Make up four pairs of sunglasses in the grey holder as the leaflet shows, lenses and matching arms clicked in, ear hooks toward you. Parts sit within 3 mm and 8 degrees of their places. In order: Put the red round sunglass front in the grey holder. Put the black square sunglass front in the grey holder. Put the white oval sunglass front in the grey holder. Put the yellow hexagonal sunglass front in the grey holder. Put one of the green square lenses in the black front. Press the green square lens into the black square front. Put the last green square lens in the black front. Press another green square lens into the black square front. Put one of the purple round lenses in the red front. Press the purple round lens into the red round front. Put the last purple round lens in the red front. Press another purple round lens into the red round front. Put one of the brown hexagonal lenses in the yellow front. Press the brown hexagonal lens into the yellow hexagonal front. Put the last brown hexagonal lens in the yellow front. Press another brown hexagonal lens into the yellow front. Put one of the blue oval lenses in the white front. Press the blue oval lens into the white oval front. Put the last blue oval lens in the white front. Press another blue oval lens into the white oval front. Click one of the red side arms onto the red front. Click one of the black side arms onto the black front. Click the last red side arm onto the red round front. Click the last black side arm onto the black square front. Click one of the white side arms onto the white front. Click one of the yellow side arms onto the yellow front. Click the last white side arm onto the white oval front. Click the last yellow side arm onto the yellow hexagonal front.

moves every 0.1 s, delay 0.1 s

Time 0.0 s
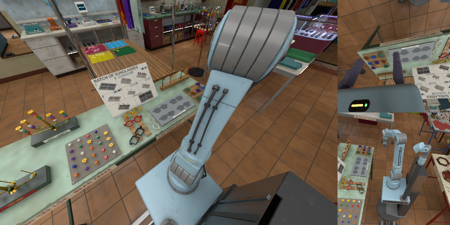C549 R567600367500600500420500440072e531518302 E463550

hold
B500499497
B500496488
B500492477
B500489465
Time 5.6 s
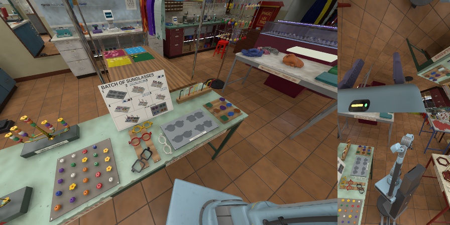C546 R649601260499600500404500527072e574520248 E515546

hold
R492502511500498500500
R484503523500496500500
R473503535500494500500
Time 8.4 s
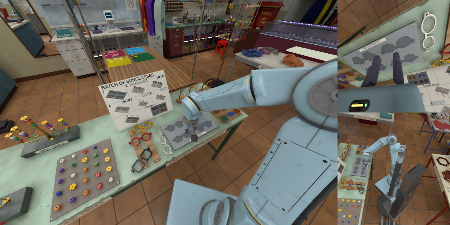C546 R519627337500600500404500471030e563527289 E515546

R444513516500494501500
R443514513500495501500
R441515510501495500500e468523536
R441515505501494500500
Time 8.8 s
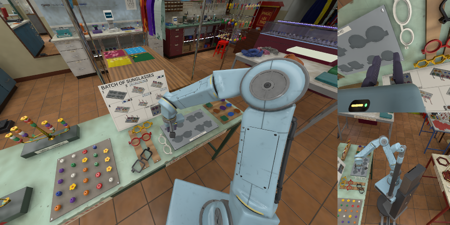C546 R494633343500600500407500463030e551536306 E515546

R441515501500494500500
R440515497500495500500
R441516493500495501500
R444516489500494501500
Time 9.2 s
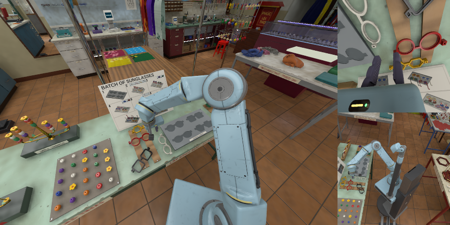C546 R468640342500600499410500456030e532546316 E515546

R455512490501495500500e466519508
R469508492501497500500
R485504496
R495502499
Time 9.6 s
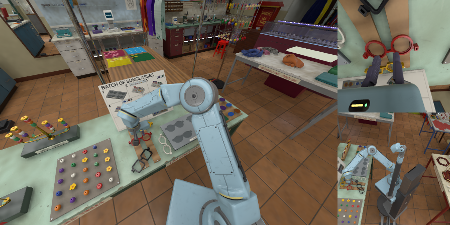C546 R454644339500600500413500451030e522552318 E515546

hold
hold
hold
R502505501
R504510502500501500500
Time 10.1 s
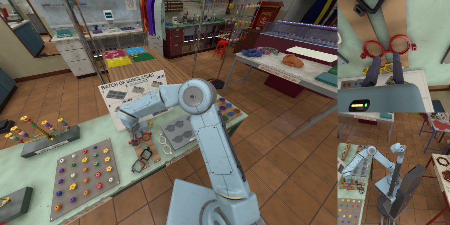C546 R453644339500600500413500451030e521552318 E515546

R503514502
R501515501
R500513500
R501509500
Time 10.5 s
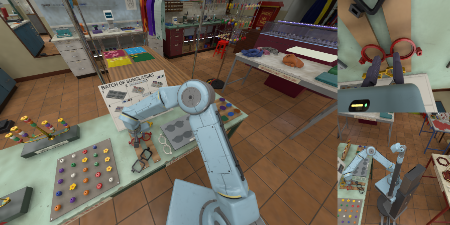C546 R454650339500600500412500452030e520555320 E515546

hold
R500501500
hold
hold
R500500500499500500471
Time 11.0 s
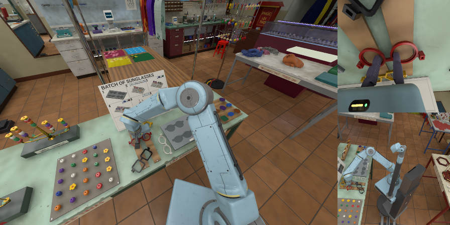C546 R455652339500600500412500452030e520556321 E515546

hold
hold
hold
hold
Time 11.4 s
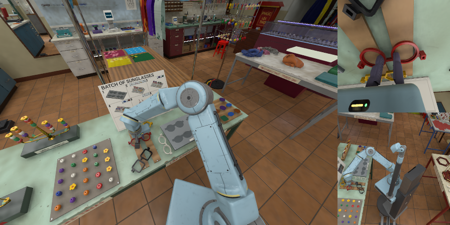C546 R455652339500600499412500452022e520556321 E515546

hold
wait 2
R500496500
R501491500
R506484503
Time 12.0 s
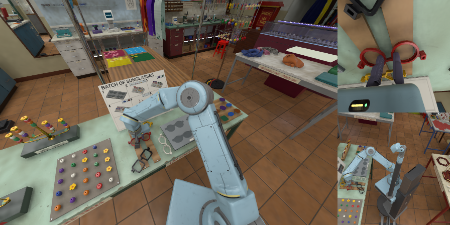C546 R455650339500600499412500452022e521555320 E515546

R515482507
R531489514
R545498521
R552502525e539494505
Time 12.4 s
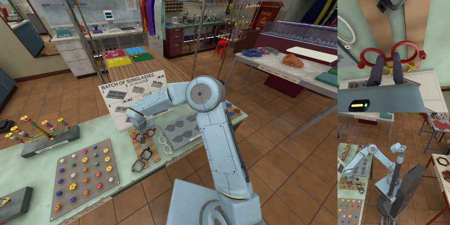C546 R467646345500600499412500452022e531550319 E515546

R554503525e540496505
R553503525501500500500e538496502
R554503525
R553503525
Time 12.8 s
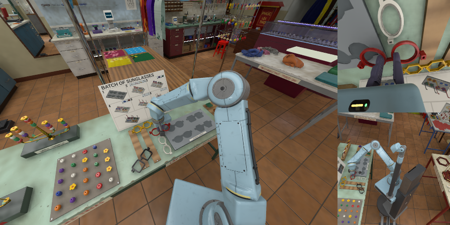C546 R491647356500600500412500452022e548549321 E515546

R550503523
R536502517
R520501510
R508501504
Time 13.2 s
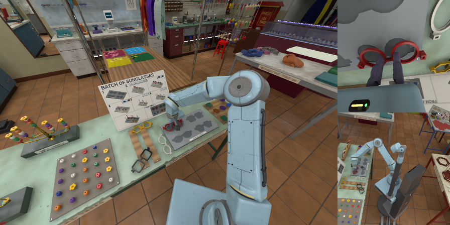C546 R507648363500600500412500452022e558549321 E515546

hold
R500500500
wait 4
R502502501
R503505502
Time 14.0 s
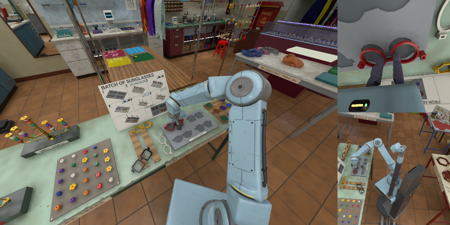C546 R508648363500600500412500452022e558549321 E515546

R503508502
R502509502
R501508501
R500506500
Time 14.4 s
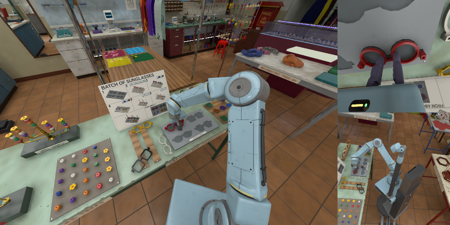C546 R509651364500600500412500452022e558551322 E515546

hold
hold
R500502500499501500510
R500502500499500500505
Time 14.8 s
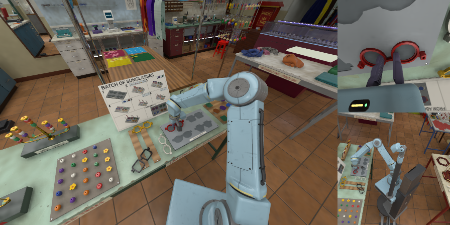C546 R509652364500600500412500452022e558551323 E515546

R500501500500500500500
hold
hold
hold
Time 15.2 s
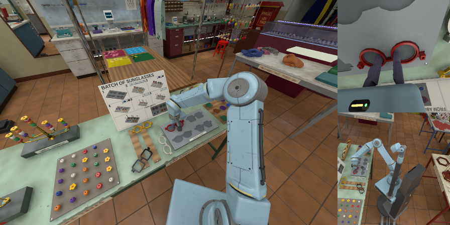C546 R509652364500600500412500452027e558551323 E515546

R500497500
R499493499
R495486494500499500500
R490482488500497500500e500490491
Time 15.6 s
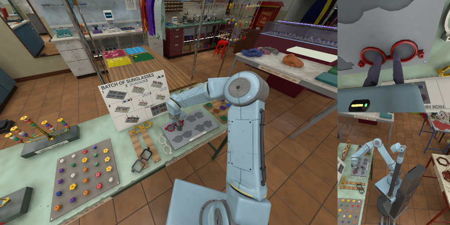C546 R508650364500600499412500452027e558550322 E515546

R480486474500492500500
R470494461500488500500
R463497453500487500500
R463498452500487500500
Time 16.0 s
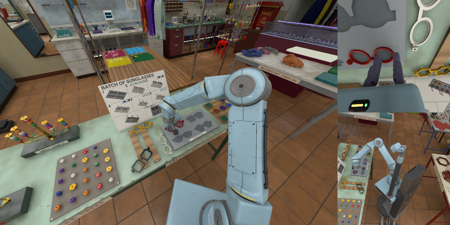C546 R496645348500600500421500439027e552544316 E515546

R463498452500487500500e477493492
R463499452500486500500
R462498452500486500500
R462498451500486500500
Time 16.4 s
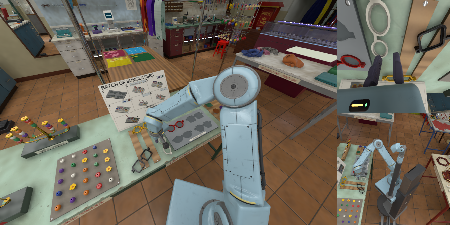C546 R479644327500600500435500424027e540541312 E515546

R463498453500487500500
R466499456500488500500e472502494
R474499466499491500500
R485500480499494500500
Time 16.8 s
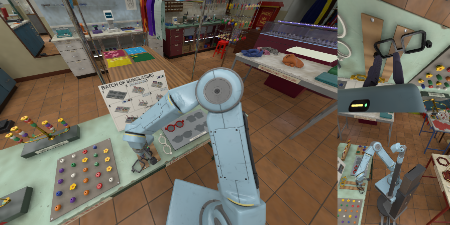C546 R465644309500600500449500414027e529541309 E515546

R493500491
hold
hold
R499505498
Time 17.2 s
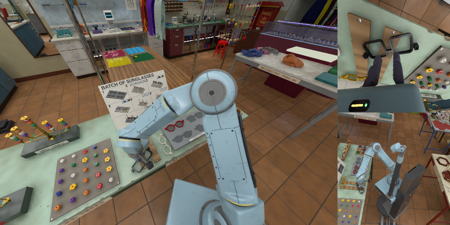C546 R463644307500600500451500413027e527542309 E515546

R497511496500499500500
R498515497
R499515498
R500513499
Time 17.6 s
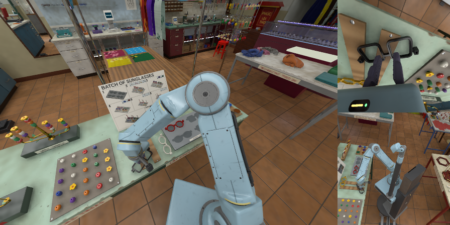C546 R462649306500600500452500412027e524544310 E515546

R500509500
R500505500
hold
hold
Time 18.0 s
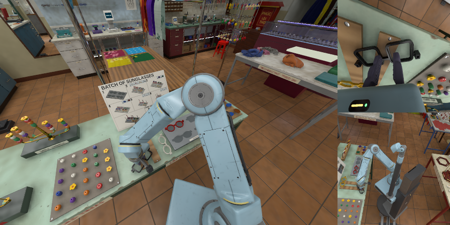C546 R462651306500600501452501412027e522545311 E515546

R500501500
R500497500
R500488500
R500480500
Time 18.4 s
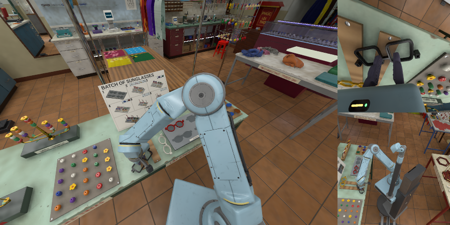C546 R462649305501600500452500412027e523544310 E515546

R500481500
R500487500
hold
hold
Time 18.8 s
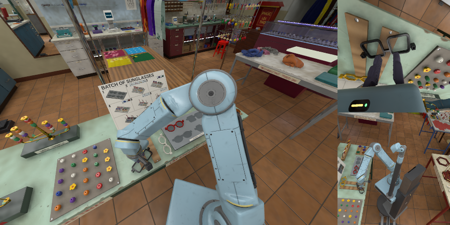C546 R462643306500600500452500412027e526541308 E515546

hold
R502504502
R504508505500501500500
R503513505
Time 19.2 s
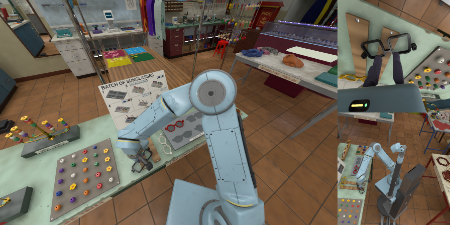C546 R463645306500600500452500413027e526542309 E515546

R501515502
R500513500e495507507
R501510500e497506505
R500506500e498503502
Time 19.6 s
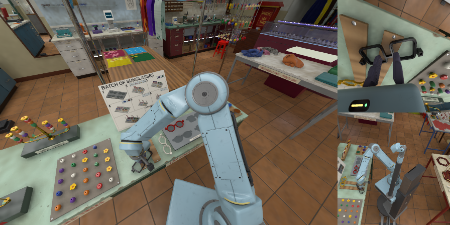C546 R463650307500600500451500413027e524545311 E515546

Re499501500
hold
hold
R500499500500500500473
hold
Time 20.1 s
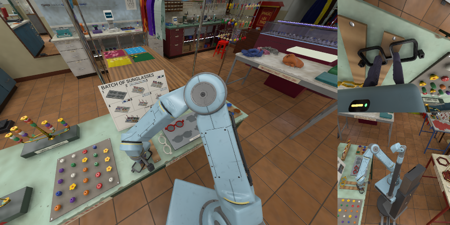C546 R463651307500600500451500413027e524545311 E515546

R500500500
hold
hold
hold
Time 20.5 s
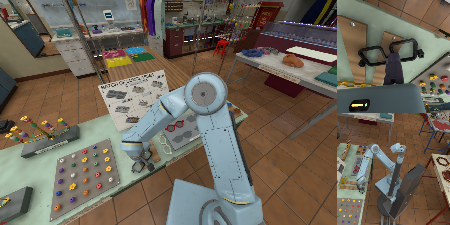C546 R463651307500600500451500413000e524545311 E515546

hold
hold
R500500500500500500528
hold
hold
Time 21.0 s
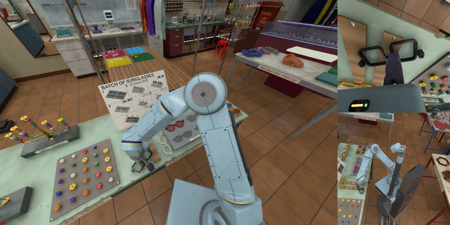C546 R463651307500600500451500413000e524545311 E515546

hold
hold
hold
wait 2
R500497500
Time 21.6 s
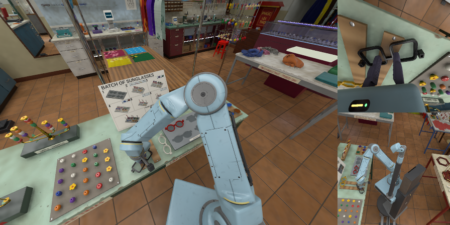C546 R463651307500600500451500413028e524545311 E515546

R500493500
R500485500
R500480500
R500482500
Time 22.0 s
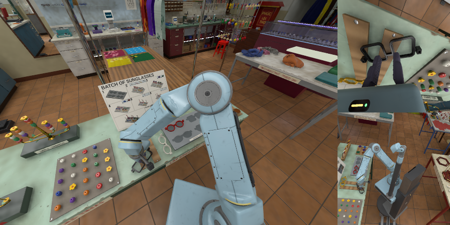C546 R463646307500600500451500413028e525543310 E515546

R500489501
R500495501
R500498500
hold
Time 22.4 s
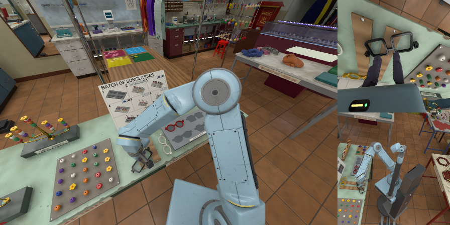C546 R463642307500600500451500413028e528540308 E515546

hold
hold
R500508499
R499515499501500500500
R499519499
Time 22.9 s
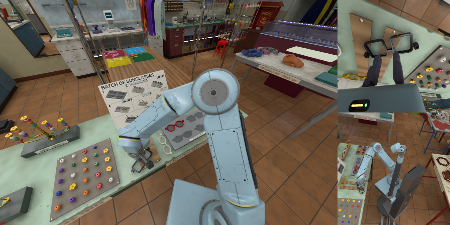C546 R463645307500600500451500413028e526542308 E515546

R500518500
R500514500e494509509
R500510500e496507507
R500505500
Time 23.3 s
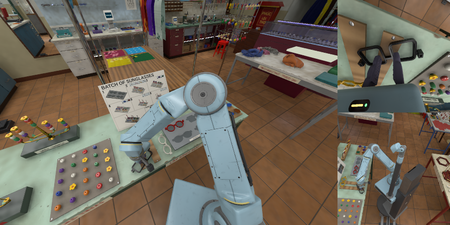C546 R463651307500600501451501413028e523545311 E515546

hold
hold
hold
R500500500500500500472
hold
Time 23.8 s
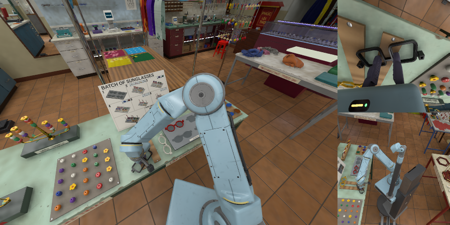C546 R463652307500600501451501413028e523545312 E515546

hold
hold
hold
hold
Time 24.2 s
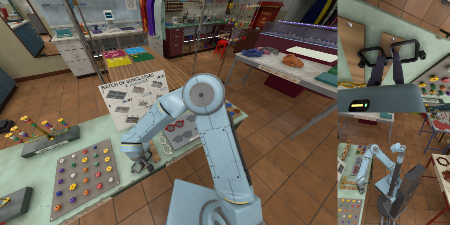C546 R463652307500600501451501413021e523545312 E515546

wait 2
R500495500
R501490501
R506484505500501500500
R513481512500503500500
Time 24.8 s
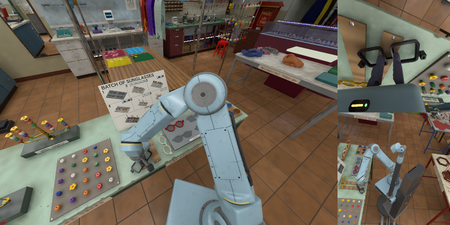C546 R464649307500600501451501413021e525543310 E515546

R526487525500505500500
R538495537500507500500
R544499542499508500500
R544499542500509500500e537499506
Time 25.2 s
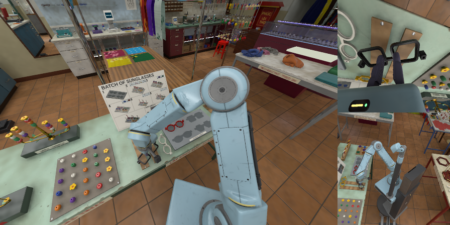C546 R476644319500600500444501417021e540540310 E515546

R543499543501509500500
R544500543500509500500
R544500542500508500500
R545500542500508499500
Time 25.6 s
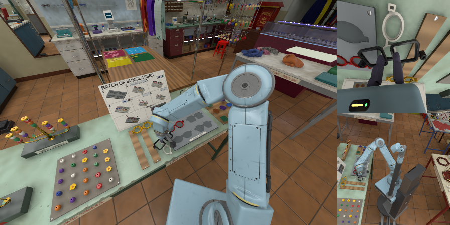C546 R496644337500600500433500425021e554540312 E515546

R545499543500509499500
R544500542500509500500e528509506
R544500542500509500500e528511507
R543500542501509500500e524512507
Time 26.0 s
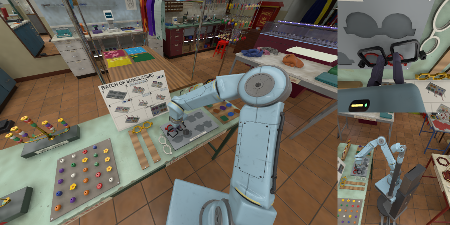C546 R516644356500600500424500435021e566544314 E515546

R543503542501509500500
R543506541500508500500
R542507540500508500500
R539507538500508500500
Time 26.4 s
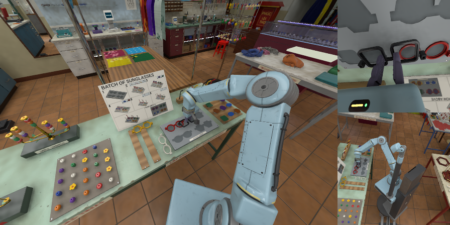C546 R535645374500600500416500445021e575551319 E515546

R530505529500506500500
R518503517501503499500
R507501507501502499500
hold
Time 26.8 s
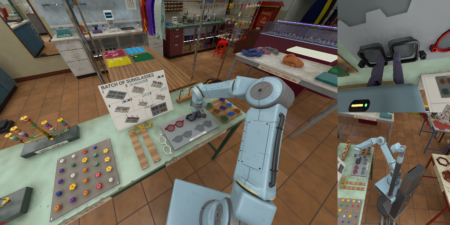C546 R546647384500600500413500451021e578555322 E515546

R500501500
hold
R500500500
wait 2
R499503500
R499506500500499500500
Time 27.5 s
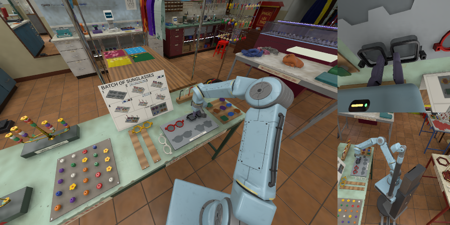C546 R546647385500600500412500452021e578555322 E515546

R500508500
R500509499
R500508499
R500506500e504504502
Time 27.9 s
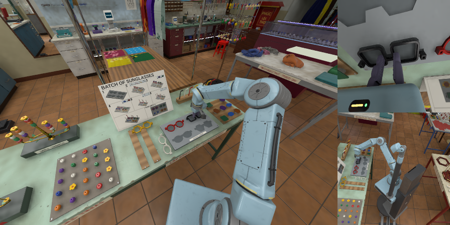C546 R546651385500600500413500452021e578557323 E515546

R500502501501500500500
hold
hold
R500502500500500500510
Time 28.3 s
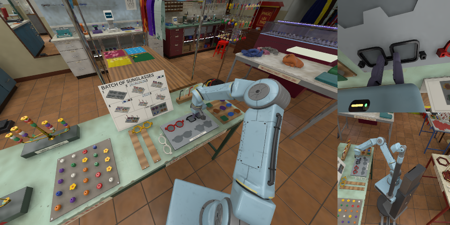C546 R546652385500600500413501452021e579558324 E515546

R500502500500500500506
hold
hold
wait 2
R500496500
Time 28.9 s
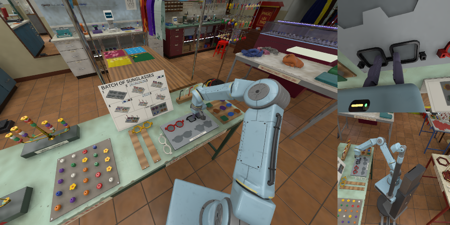C546 R546652385501600500413501451027e579558324 E515546

R499491499500501500500
R495485496500504500500
R489482490500509500500
R478487480500518500500
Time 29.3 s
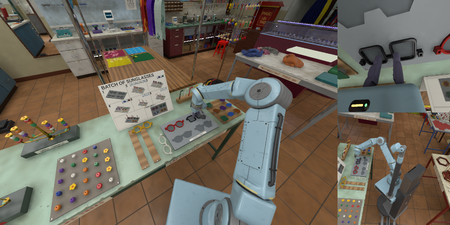C546 R544648383500600500410501456027e577554321 E515546

R469494471500527500500
R464498467500531500500
R464499466500532501500
R464499466500532501500e475484488
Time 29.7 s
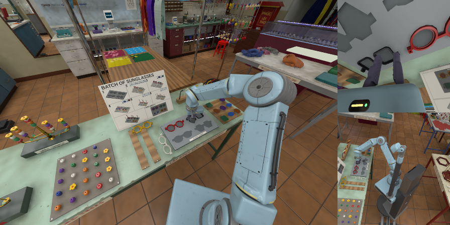C546 R531645371501600501400501494027e566545315 E515546

R464499466499532500500
R463499465499532500500
R463499465500532501500
R463498465500532501500
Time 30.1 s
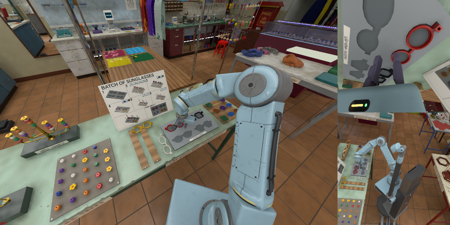C546 R515645356501600500409500541027e553538309 E515546

R464498466499532500500
R465499467499532500500
R465499467500531501500
R473499474500523501500e481496490
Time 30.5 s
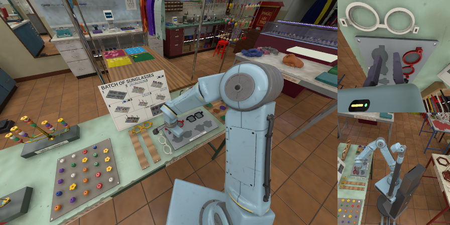C546 R499644341501600500439500579027e539534302 E515546

R483500484499515500500
R493500494499507500500
hold
R500500500
